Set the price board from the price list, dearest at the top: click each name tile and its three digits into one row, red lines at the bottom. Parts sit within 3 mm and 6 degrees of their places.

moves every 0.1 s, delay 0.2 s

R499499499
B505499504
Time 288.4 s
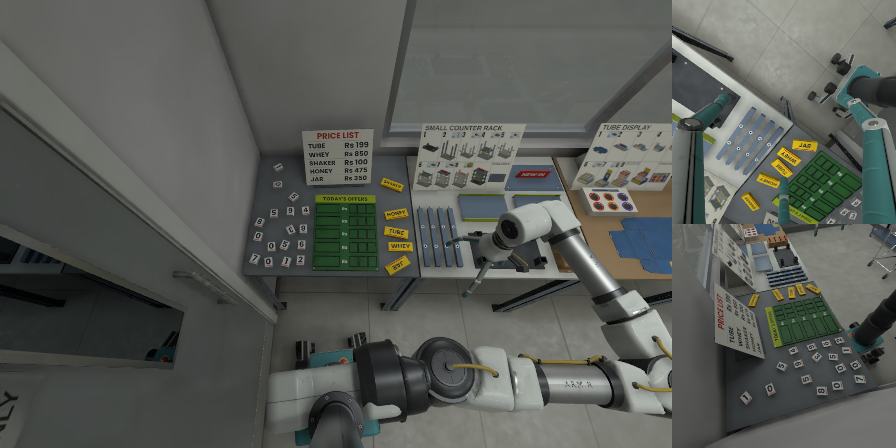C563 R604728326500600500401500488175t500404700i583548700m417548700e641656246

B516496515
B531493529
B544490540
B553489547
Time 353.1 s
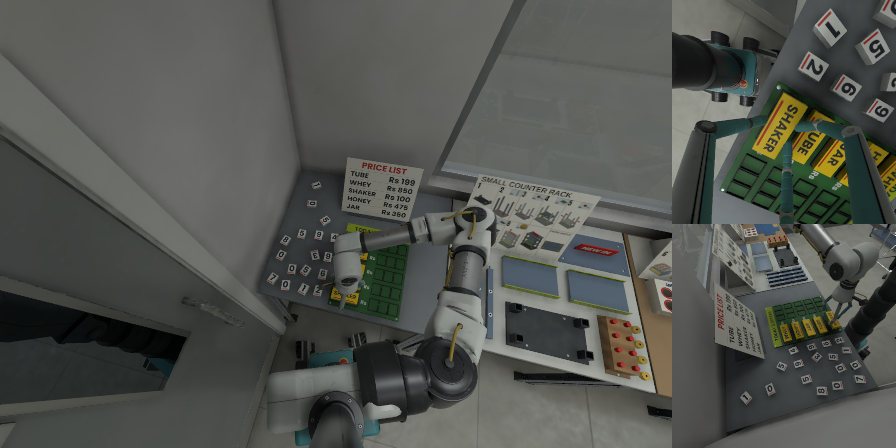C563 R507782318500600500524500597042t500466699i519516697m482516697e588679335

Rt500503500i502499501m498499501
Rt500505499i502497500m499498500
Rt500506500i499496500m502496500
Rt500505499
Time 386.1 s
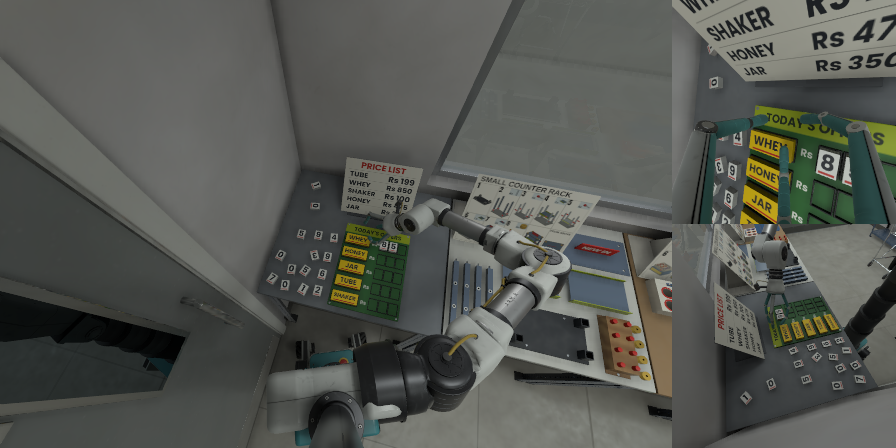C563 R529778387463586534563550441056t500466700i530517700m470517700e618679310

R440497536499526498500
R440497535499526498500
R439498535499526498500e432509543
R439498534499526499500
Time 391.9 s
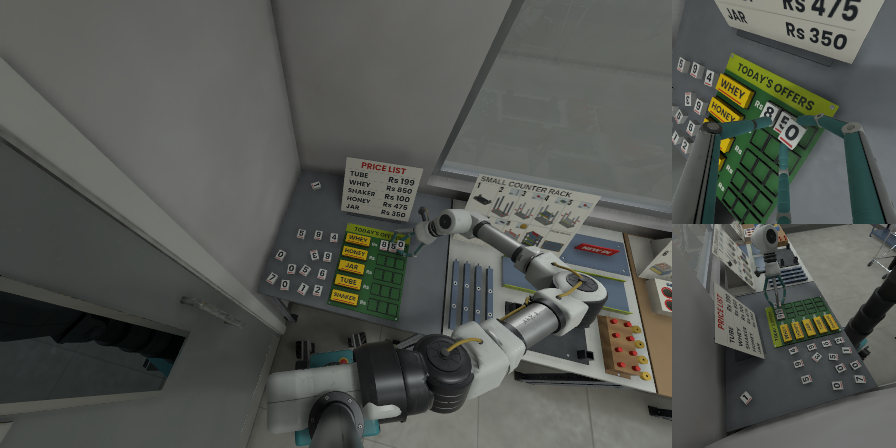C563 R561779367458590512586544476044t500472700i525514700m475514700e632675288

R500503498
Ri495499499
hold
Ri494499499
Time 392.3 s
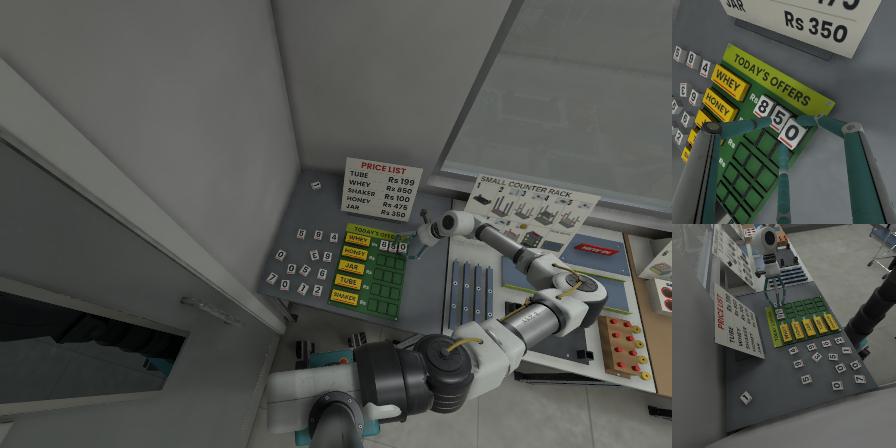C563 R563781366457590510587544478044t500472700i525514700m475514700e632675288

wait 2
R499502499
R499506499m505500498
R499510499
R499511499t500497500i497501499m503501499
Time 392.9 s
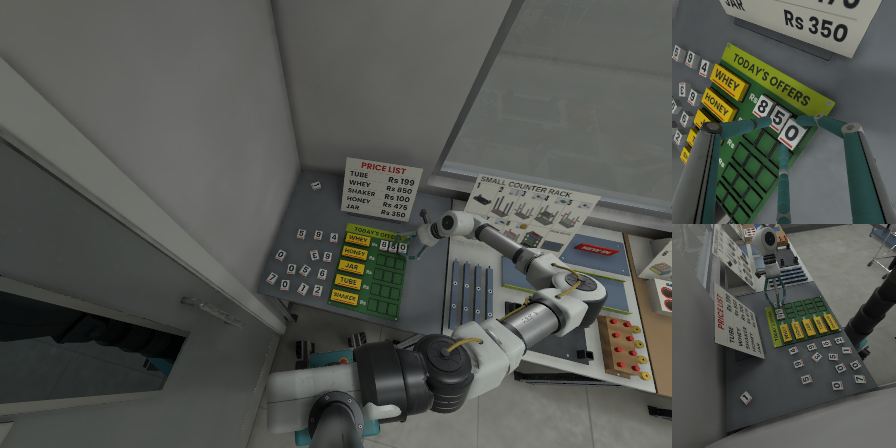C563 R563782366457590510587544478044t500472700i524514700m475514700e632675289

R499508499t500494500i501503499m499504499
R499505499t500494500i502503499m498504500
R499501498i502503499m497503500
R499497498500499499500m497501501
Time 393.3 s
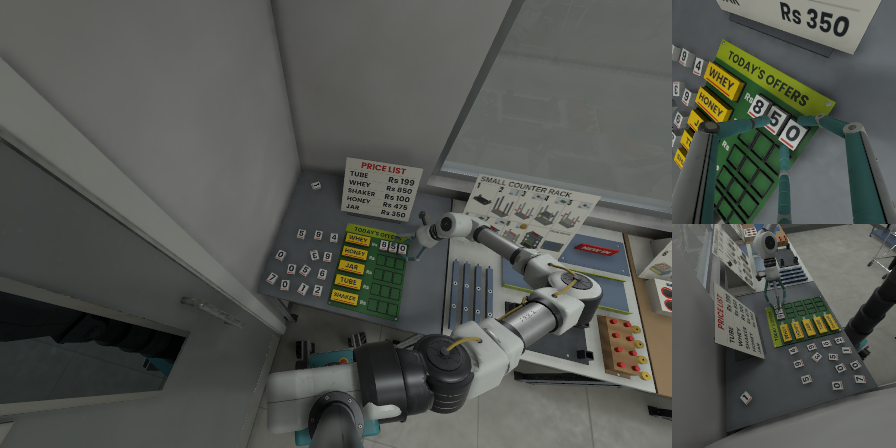C563 R563785366457590510587544478051t500467700i526516699m474517698e631677290

R497490499499499494500i503501501m497499501
R494483498497499487500i502499501
R489485491496500482500i502499501
R487490483495500479500
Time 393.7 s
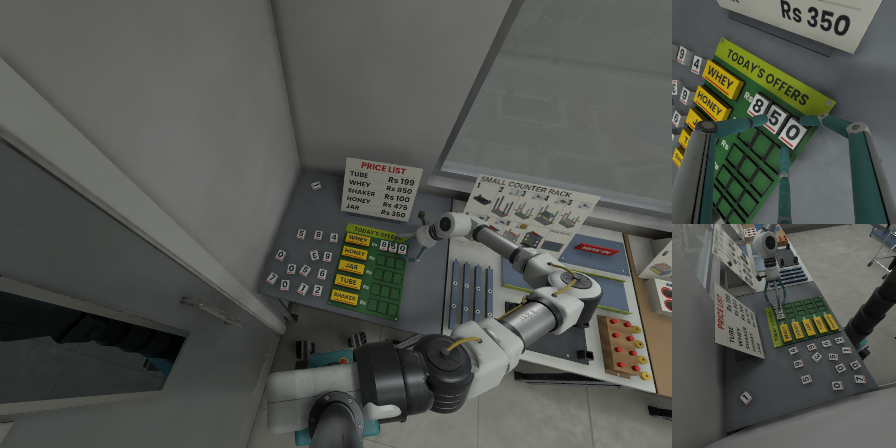C563 R562784366462592509589539478056t500465700i529518699m470517700e630676291

R487498481495500478500
R489503485496500478500
R492509491497500484500
R496514496
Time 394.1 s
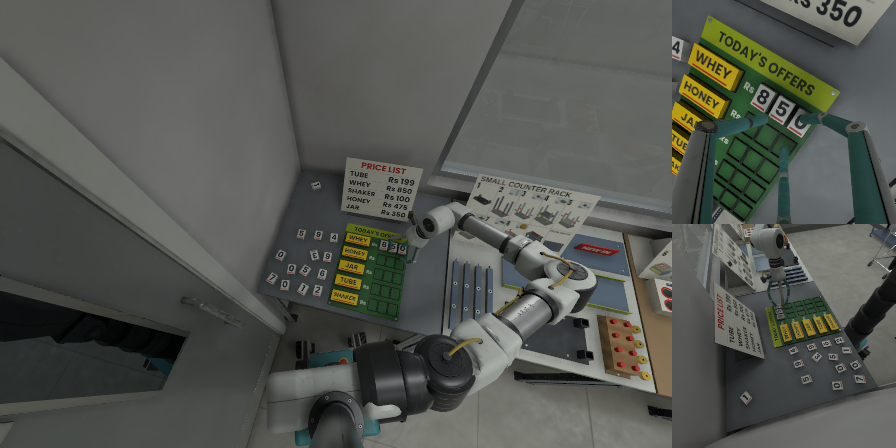C563 R560783360483598504596517477056t500465700i530517700m470517700e627675298

R499518497
R499523497
R499522496
R499520495498500501500i503502505
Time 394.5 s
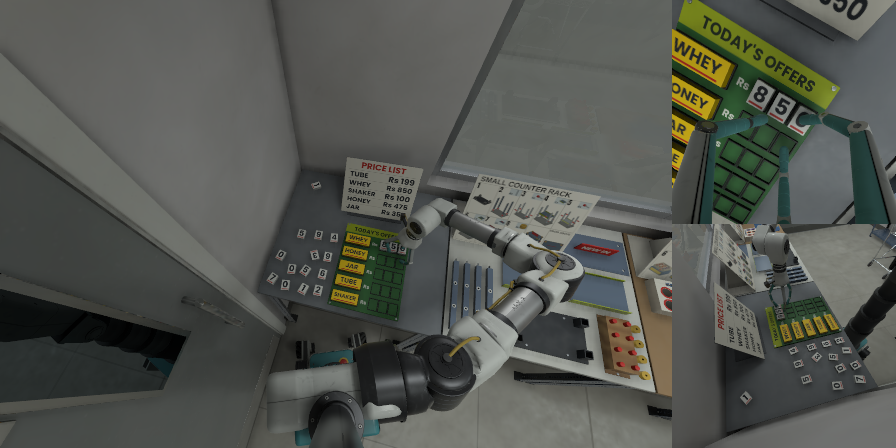C563 R561785362492600504597509477055t500465700i528516696m470517700e625676303

hold
Ri505502508
Ri506503509
Ri507503509
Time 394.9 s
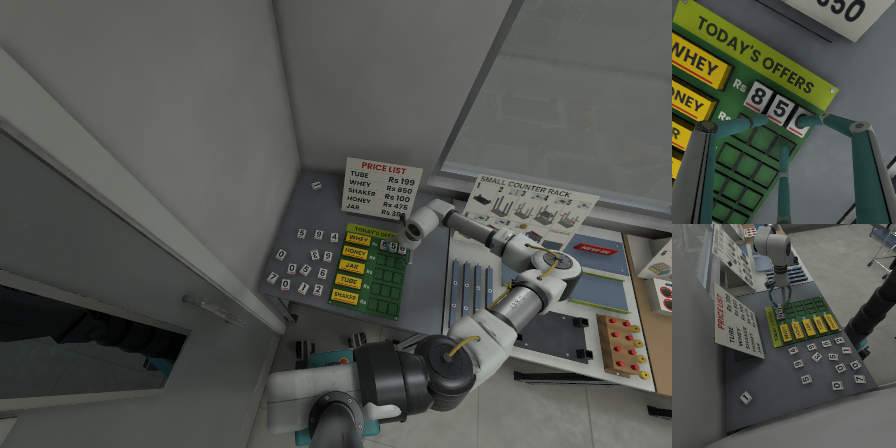C563 R561786363493600506597508476054t500465700i527516694m470517700e625676304

R499516494i508503509
R498509494i509504509
R498501494
R494492496
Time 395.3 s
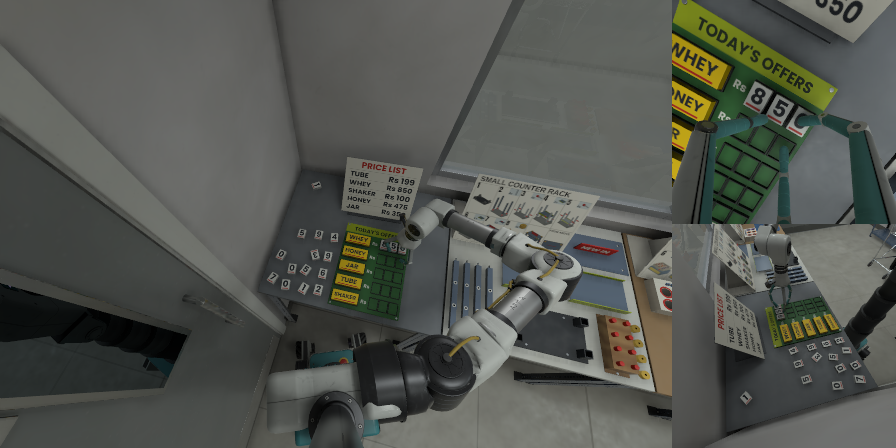C563 R561785363494600507597508476054t500465700i527515697m470517700e626676304

R489486499496498504500e501493501
R476484505497497505500i506503503e495496509
R461484511499497506500
R448488514500496506500i497499497
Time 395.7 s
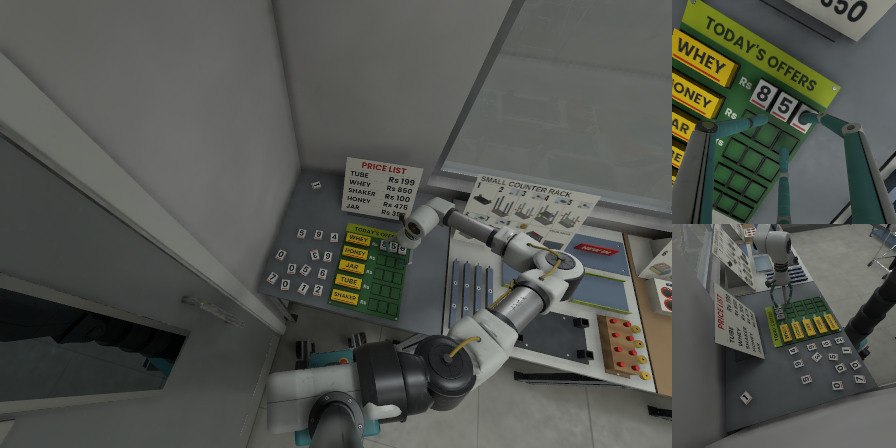C563 R557782361491600504597509477060t500465700i535519704m470517700e624674303

R441493516501496506500i495498495
R437496518501496507500
R435498518501496507500
R435498519501495507500
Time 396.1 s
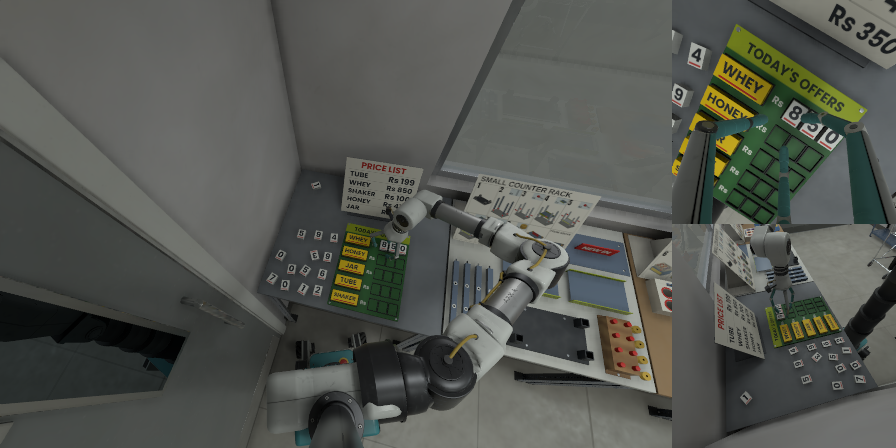C563 R540779365485599503597516481056t500465700i530517700m470517700e617677312

R435498518502495506500e465512530
R435498519502495506500e464510529
R436498518502496507500e463510527
R437499518501496507500
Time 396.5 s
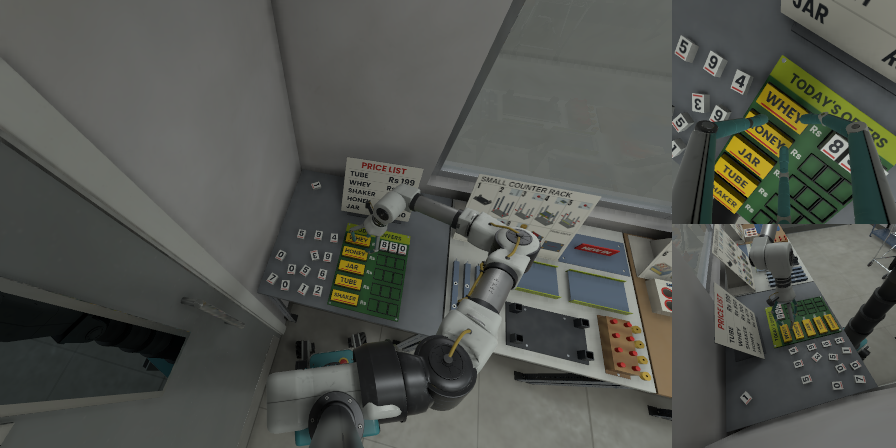C563 R520779372478597503597522487056t500465700i530517700m470517700e606681322

R440501518501496506500
R447504515501496506500
R456509512501497505500
R470512508
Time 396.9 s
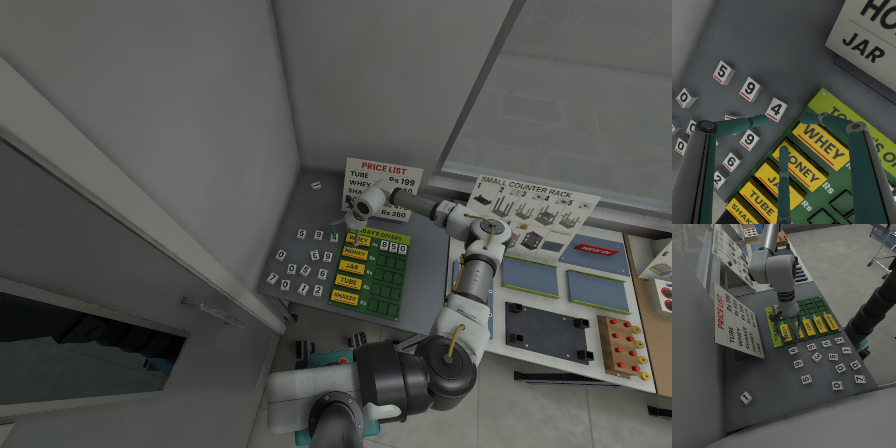C563 R499779378470595502595530492056t500465700i530517700m470517700e594684330

R482513505501499503500
R491510502
R496507500
R498503499
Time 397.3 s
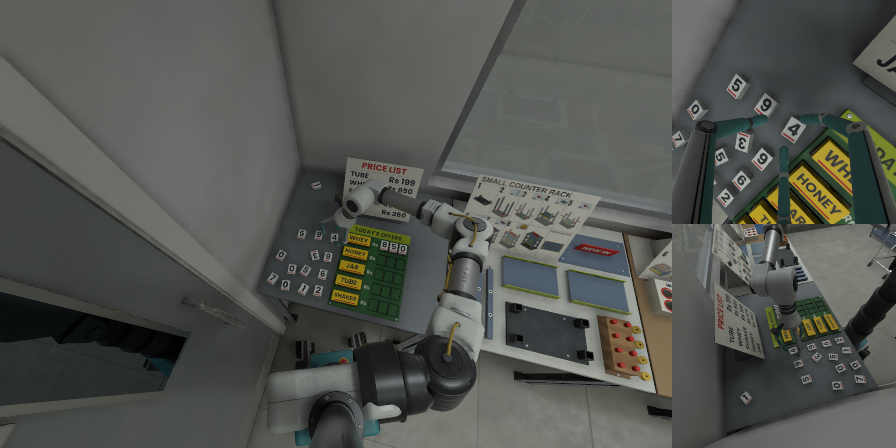C563 R493783380468595502594532493056t500465700i530517700m470517700e588688332

hold
hold
hold
R499504498
R499508498500500499500
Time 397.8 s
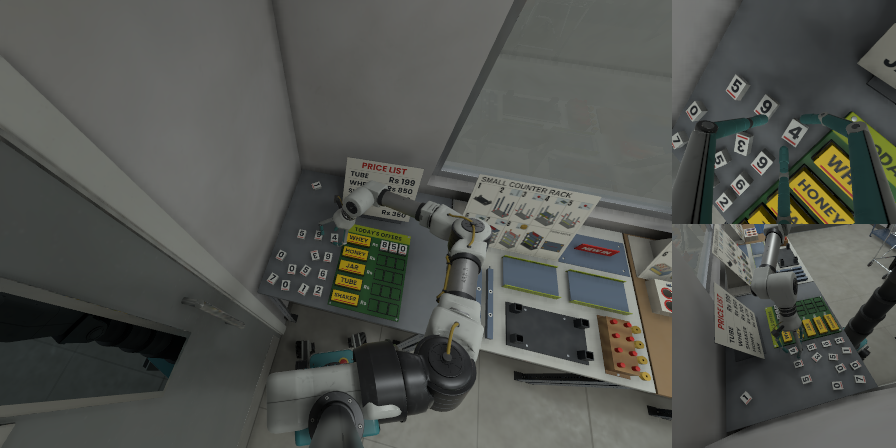C563 R493784380467594503594533493056t500465700i530517700m470517700e588689332

R499511498
R499511498
R499509498
R500506499t500503500i497498500m503499500
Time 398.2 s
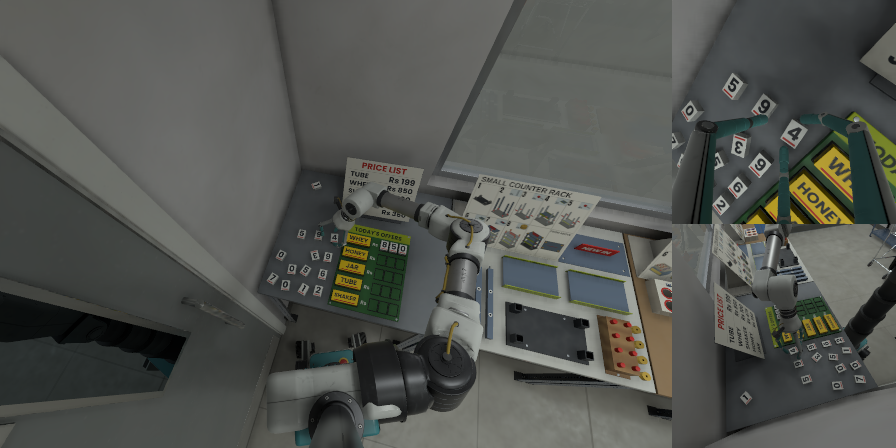C563 R493787380468595503594532493056t500465700i530517700m470517700e587690332

R501503499t500505500i496497500m505497500
R501500499t500505500i496497500
R501498499t500505499i494497499m506497499
R500495499t500519495i476487493m523487493
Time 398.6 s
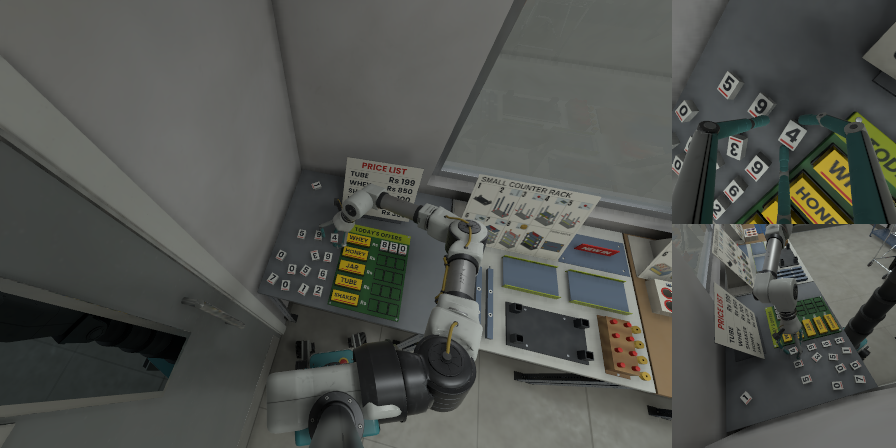C563 R493789380468595503594532493047t500470700i527515700m474515700e587691331

R500490499t500530490i462478484m538478484
R501483498t500495502i500502501m500502501
R506475495500501500500t500483505i501508501m498508501
R514470491500502500500t500478506i502509501m498509501
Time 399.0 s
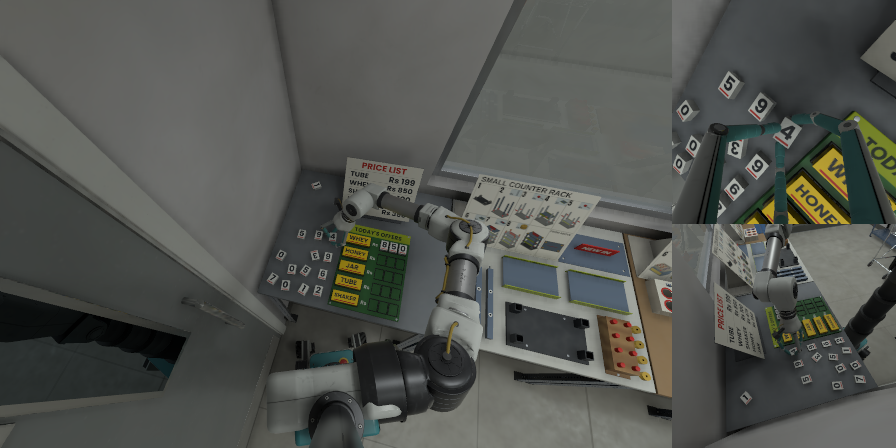C563 R493787379468595503594532493027t500489694i524505698m476505698e587690331

R529472484500504500500t500494501i499506500m500506500
R543479477500505500500t500501500m501504500
R554487471499505500500i498501500m502501500
R559493468499505500500
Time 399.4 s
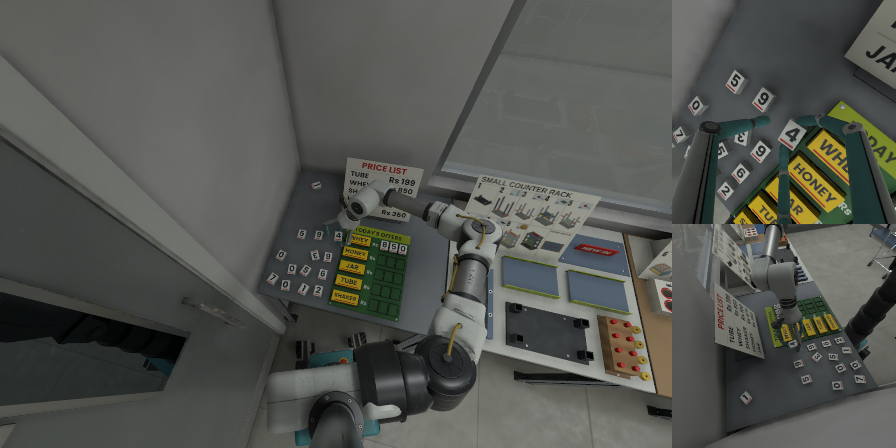C563 R501779376468595504594532490048t500470700i525517700m474517700e597685328

R560497467499505500500i498498500m502498500
R560498467500505500500i498498500m502498500e549486456
R558499468500506500500i498498500m503498500e546483455
R556499469500505500500e541486454
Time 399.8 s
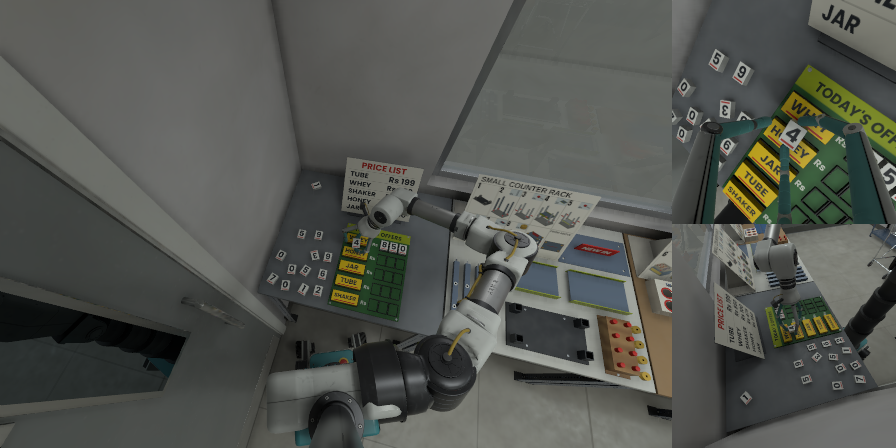C563 R520777366468595506593533485045t500472700i525515700m474515700e613682315

R549501472499505500500i497498499m503499499e534488458
R542504476499504500500m503499499
R529507483
R519510489500502499500m503499499
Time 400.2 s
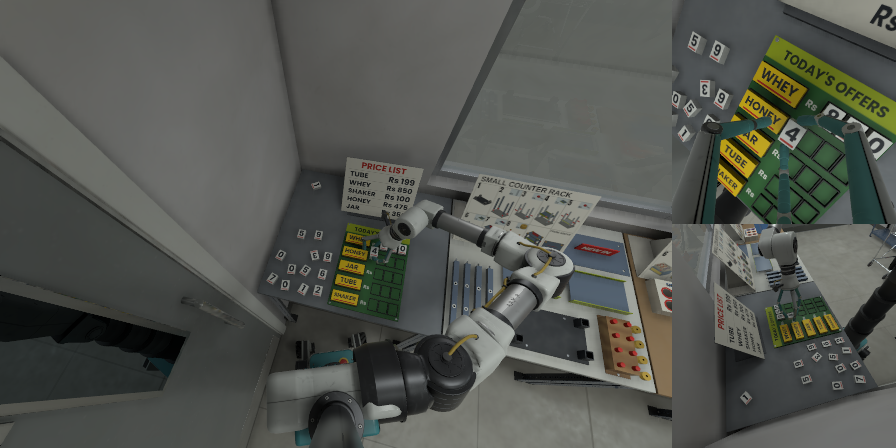C563 R536778358468594507592533479044t500472700i525514700m475515700e624677302

R509508494i496499499
R503506497m503499499
hold
Rm504499499
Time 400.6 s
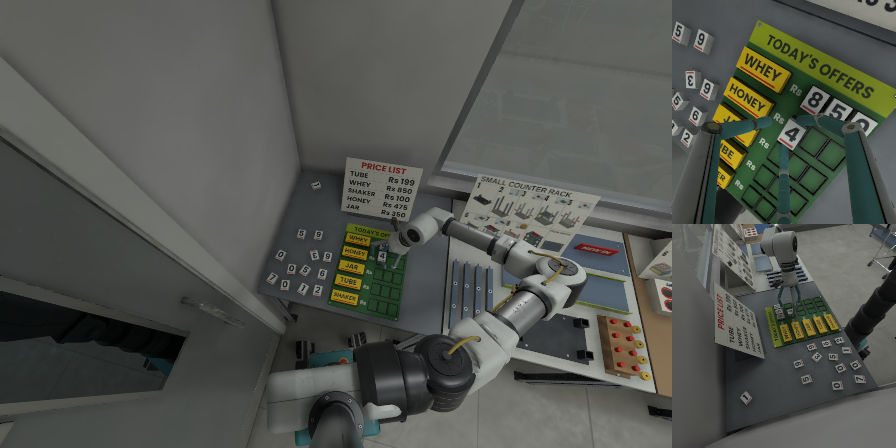C563 R541781356469595508592532478044t500472700i525513699m475514700e627677299

Ri496500500
hold
hold
Ri495500499
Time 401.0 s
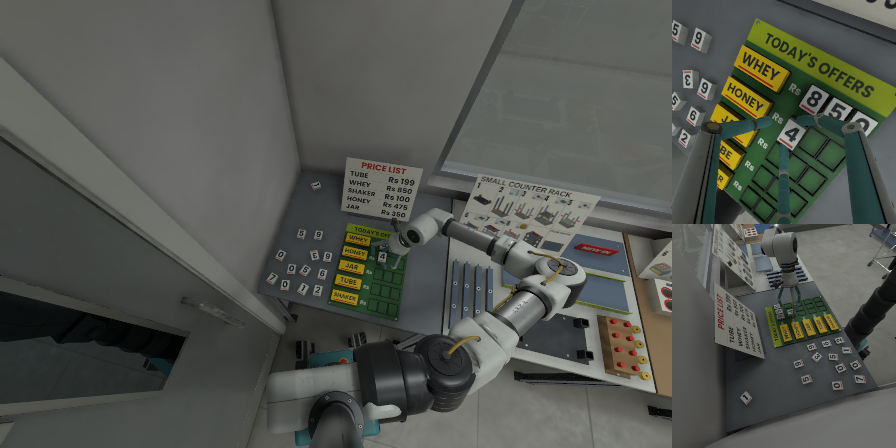C563 R541781356469595508592532478044t500472700i525514700m475514699e626677299

R499501498
R499506498500501500500
R499510498500502500500m505499500
R499511498
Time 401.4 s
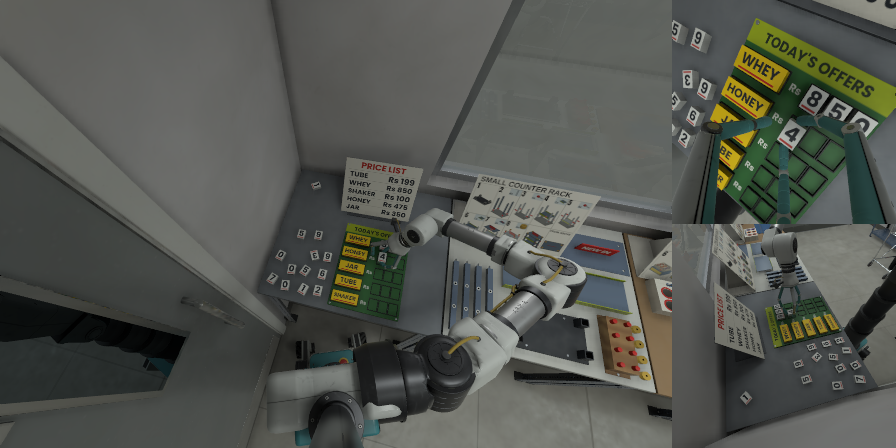C563 R541782356469595508592532477044t500472700i525514700m475514699e626677299

R499510499t500494500i500502499m500502500
R498507499i502503499m498504499
Rt500495500i503504499m497504499
R499500499i503503500m497503499
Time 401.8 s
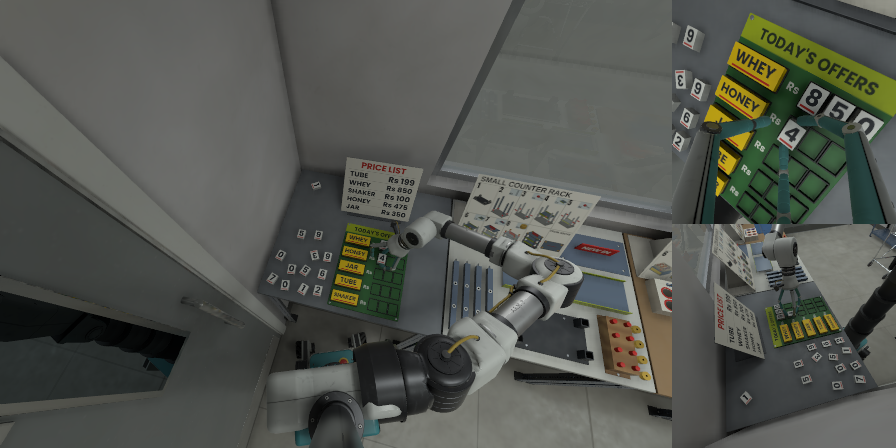C563 R541785356469595508592532476049t500467700i525516699m474515700e626679299

R499494499499500498500i503501500m497501500
R497486499498500494500i502499501
R493483494497500490500m499499501
R489487485497500487500
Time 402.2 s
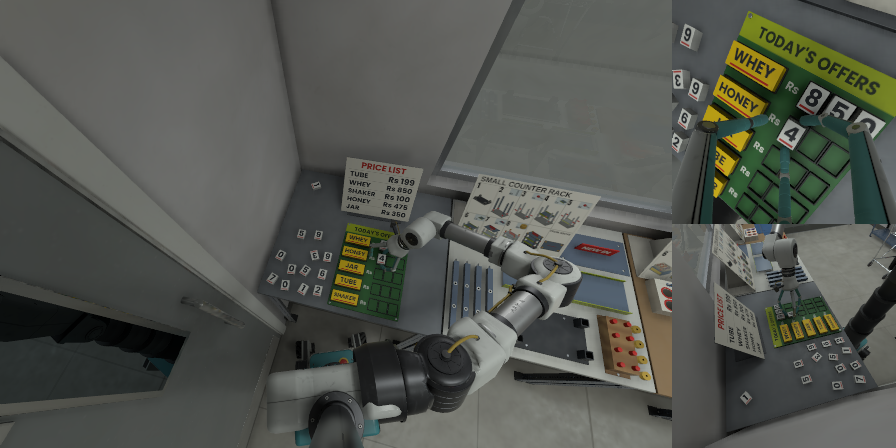C563 R540784355472596507593529476056t500466700i529518699m471518699e625679300

R487494480497500486500
R488500481497500486500
R491506486497500488500
R495512492
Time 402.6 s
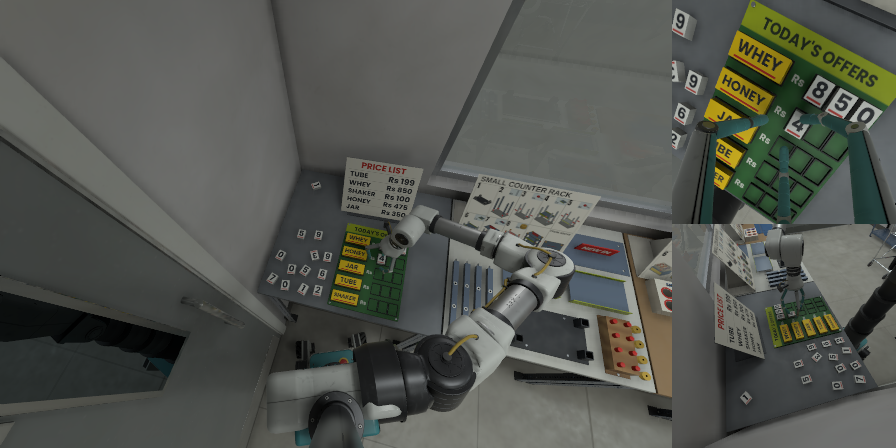C563 R538782351484599504595517475056t500466700i530517700m470517700e621678306

R497516496
R499521497499500498500
R499523496
R499521496i501500504
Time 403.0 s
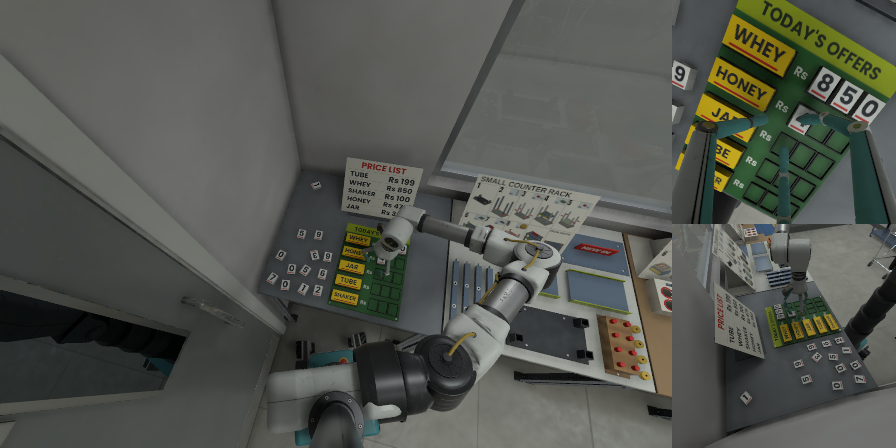C563 R538785350492600504596509475055t500466700i529517696m470517700e618680311

Ri502501506
Ri503501508
Ri504502508
Ri505502509
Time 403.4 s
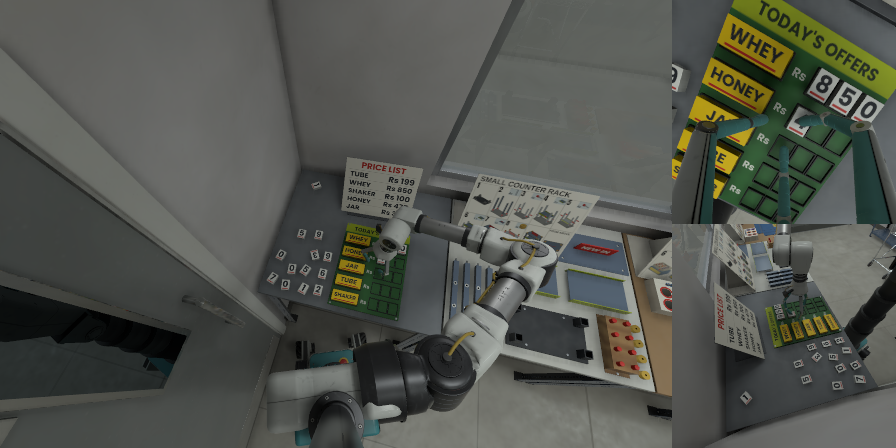C563 R539786352494600506596507474054t500466700i527516694m470517700e617680313

hold
R498513494i506503510
R498505495i507503510
R496496495
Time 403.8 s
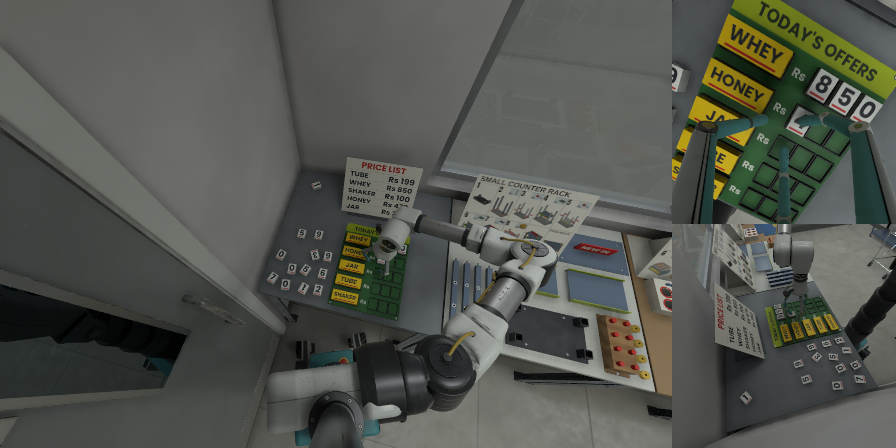C563 R539785352494600506596507475054t500466700i527516697m470517700e617680313

R492488495496500505500i506502507e506493495
R481485495497501507500i505502504
R466485494499503509500i503500501
R451487492501504510500i498499497
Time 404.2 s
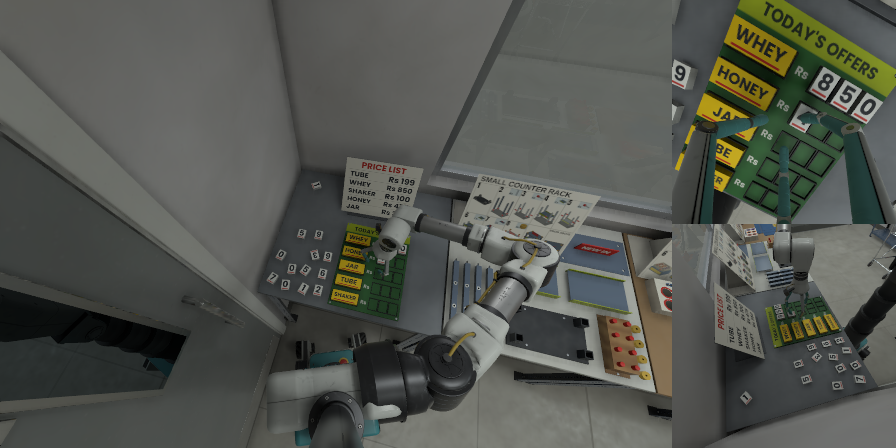C563 R536782349491600504596509474058t500466700i533519705m470517700e617679312

R441491491503504511500i497499495
R435494490503505511500i497499496
R433497490503505511500e476514520
R432497490504505511500
